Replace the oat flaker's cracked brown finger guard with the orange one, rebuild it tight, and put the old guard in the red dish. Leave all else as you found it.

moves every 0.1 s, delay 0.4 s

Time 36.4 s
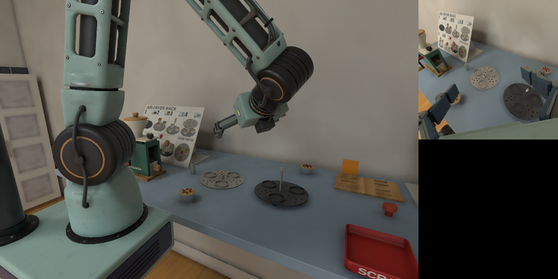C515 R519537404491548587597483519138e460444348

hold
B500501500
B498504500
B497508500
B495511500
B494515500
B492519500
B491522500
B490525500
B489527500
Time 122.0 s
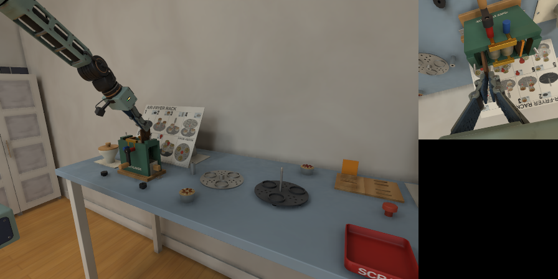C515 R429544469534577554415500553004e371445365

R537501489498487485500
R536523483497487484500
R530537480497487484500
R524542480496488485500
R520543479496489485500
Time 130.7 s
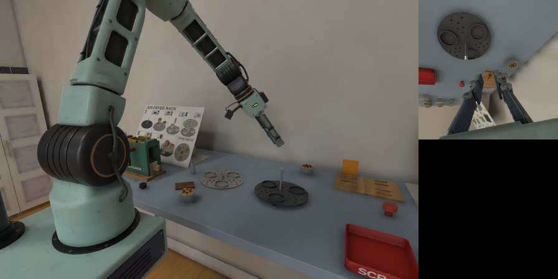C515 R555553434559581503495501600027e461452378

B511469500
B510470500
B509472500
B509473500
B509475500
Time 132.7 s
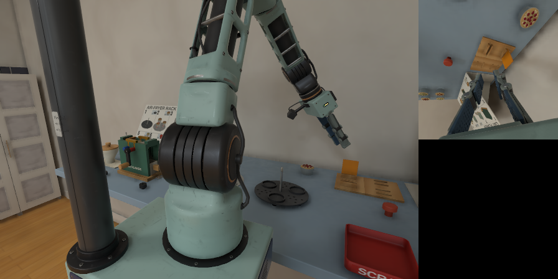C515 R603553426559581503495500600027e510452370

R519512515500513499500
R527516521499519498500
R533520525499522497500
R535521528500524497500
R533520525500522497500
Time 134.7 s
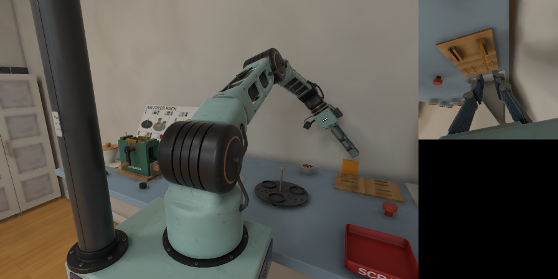C515 R629569447554577465554500584024e534497407

R500506500
R500502500500500500497
hold
R500500500500500500480
hold
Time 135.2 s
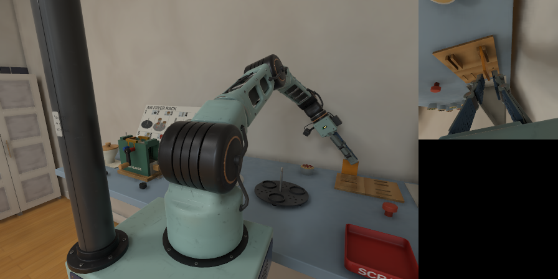C515 R629576447554577465554500584021e535501408

hold
hold
hold
hold
hold
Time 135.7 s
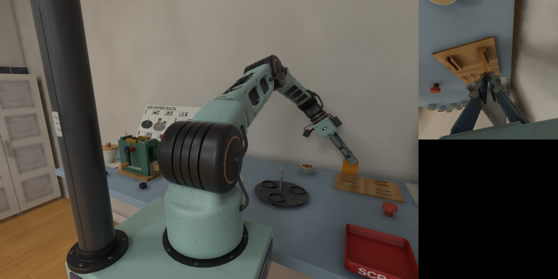C515 R629577447554577465554500584005e535501409

hold
R500495500
R500488500
R498479500500499500500
R495473500500496500500
R485468501500489500500
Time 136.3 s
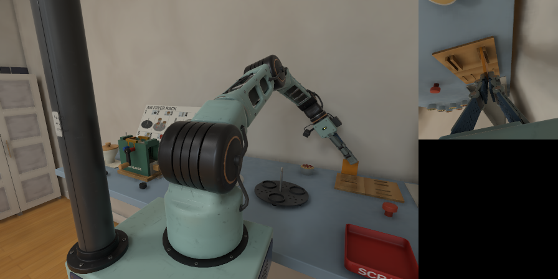C515 R629577447554577465554500584004e535501409

R475468501500481500500
R467468500500477500500
R464469500500475500500
R464471500499474501500e472450458
R465472500499475501500e479458456
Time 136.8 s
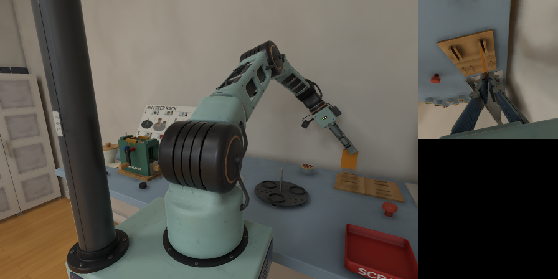C515 R626565447557577470547500588004e529490405

R469474500499478501500
R474478500499482501500
R482485500500487501500
R489491500500492501500
R495496500500496500500
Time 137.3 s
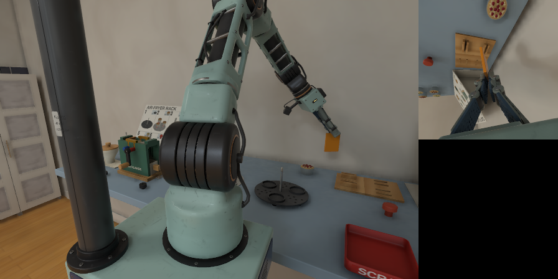C515 R608549447565576500500500600004e512460385

R499499501500499500500
hold
hold
hold
B500501500
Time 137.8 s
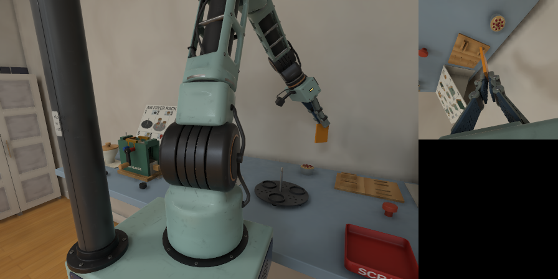C515 R598541447563577514478500598004e507452372

B499504500
B498507500
B497509500
B496511500
B495514500
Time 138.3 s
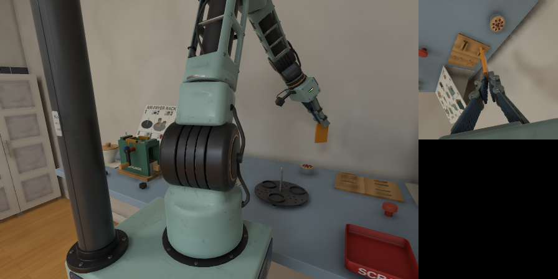C515 R598541447563577514478500598004e507452373

B494517500
B493519500
B493521500
B493523500
B492526500
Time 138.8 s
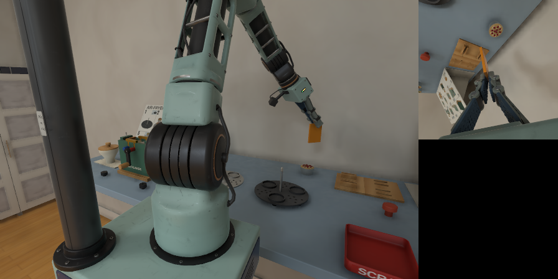C515 R592541448563577514478500598004e502452374

B490528500
B490529500
B490530500
B489533500
R499500500 B488534500
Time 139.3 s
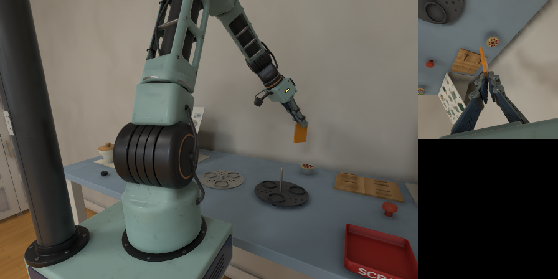C515 R579541451563577514478500598004e489452376

B488535500
B488536500
B488537500
B487539500
B487538500
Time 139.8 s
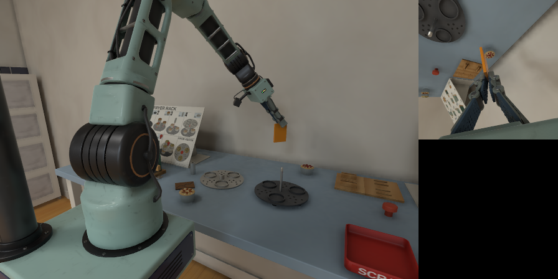C515 R560541453563577514478500598004e471452378

B486539500
B487540500
B487540500
B487540500
B486540499
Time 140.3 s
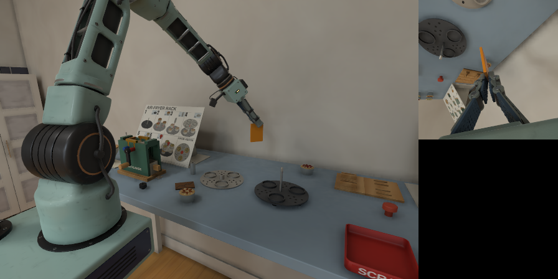C515 R538541457563577514478500598004e449452382

B486539499
B487538500
B488537500
B488537500
B488536500
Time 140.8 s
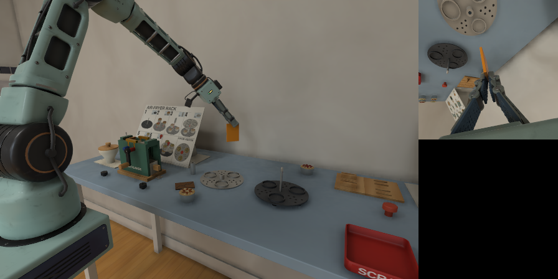C515 R516541460563577514478500598004e427452386

B488535500
B489532500
B489531500
B490530500
B490529500
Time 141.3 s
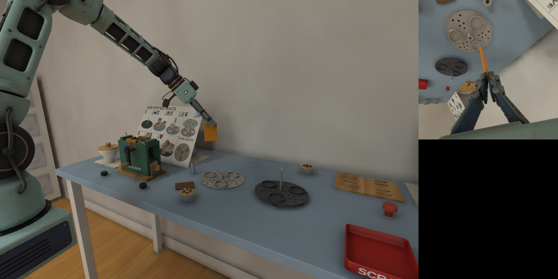C515 R494541464563577514478500598004e405452389

B491527500
B492524500
B493522500
B493520500
B494517500
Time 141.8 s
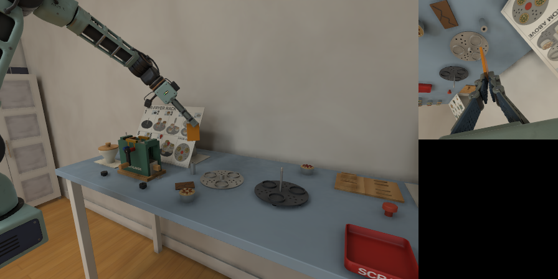C515 R477541467563577514478500598004e388452392

B495515500
B496512500
B497510500
B498507500
B498505500
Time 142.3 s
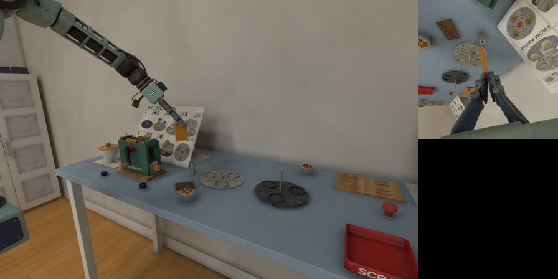C515 R466541468563577514478500598004e375452394

hold
hold
hold
hold
hold
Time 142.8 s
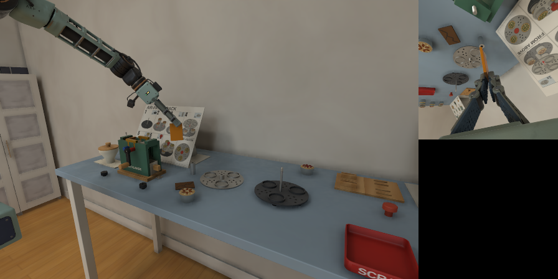C515 R461541469563577514478500598004e370452395

R496496500500497500500
R491492500500494500500
R482485500500489500500
R475480501500484500500
R469477501500479500500
R467479501500477501500
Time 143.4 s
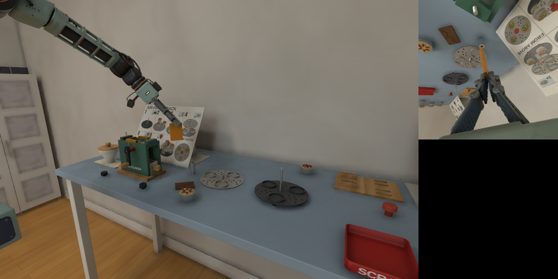C515 R461541469562577515477500597004e370452394

R467485501500476501500
R467492501500476501500
R466499501500476500500
R468505501500477500500
R477514501499483500500
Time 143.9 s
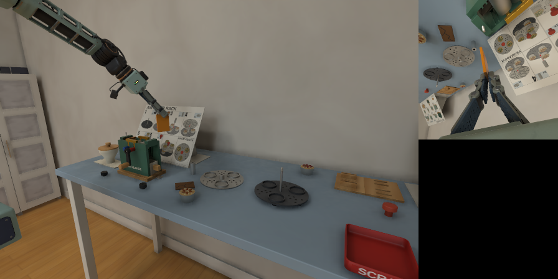C515 R447531469555576534447500585004e364445376

R487521502499490501500
R495521501
R499515499500499500500
hold
R499502500
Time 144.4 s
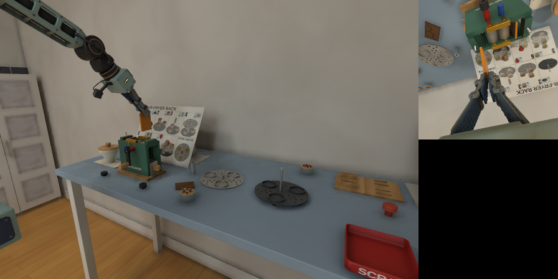C515 R430531469537576553418500557004e360443365

hold
hold
R500504501
R500508501
R500510501500499500500
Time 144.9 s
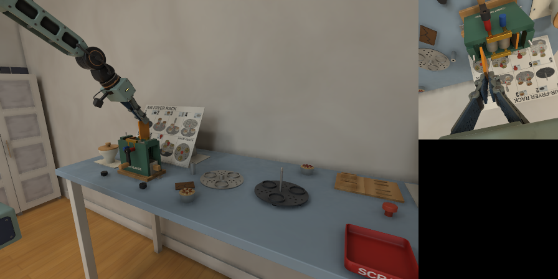C515 R429538469534577554416500554004e361443367

R500510500
R501509500
R500508500
hold
hold
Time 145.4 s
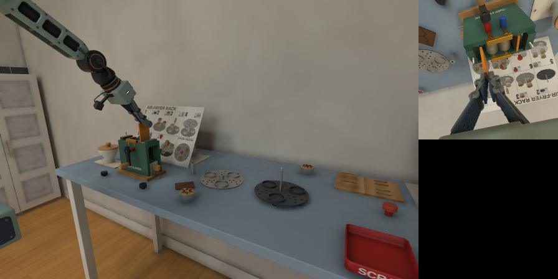C515 R429541470534577554415500553004e362444369

hold
R500503499
R500500499
hold
R500501499500501500500
R500504499
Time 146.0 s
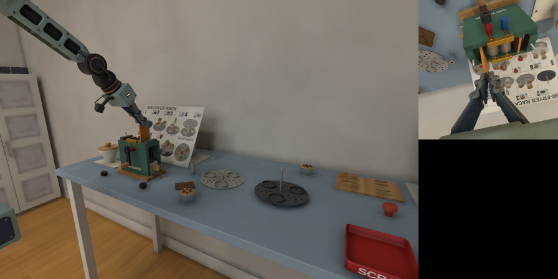C515 R429542470534576555415500553004e363444370

R500507499
hold
hold
R500503500
R500500500
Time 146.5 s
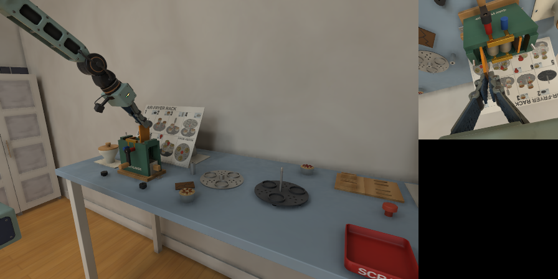C515 R429542470535576555415500553004e363444369

hold
R500501500500499500500
R500504501
R500507500
hold
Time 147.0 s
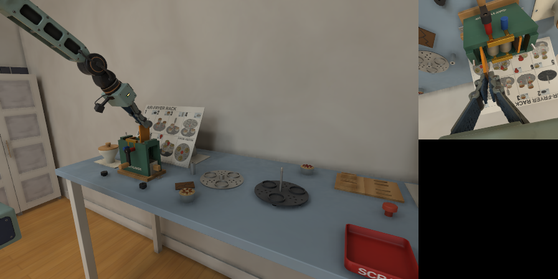C515 R429542470534577554416500553004e363444369

R500507500
hold
hold
R500503500
R500500500
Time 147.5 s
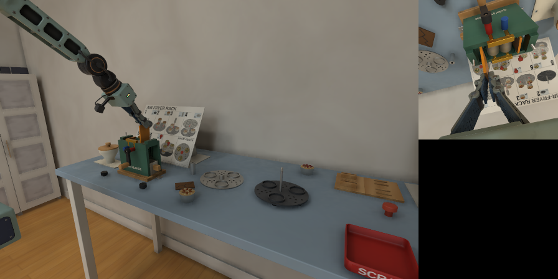C515 R429542470534576555415500553004e363444370

R500499500500501500500
R501500500
R501503501
R500506501
R500507500
hold
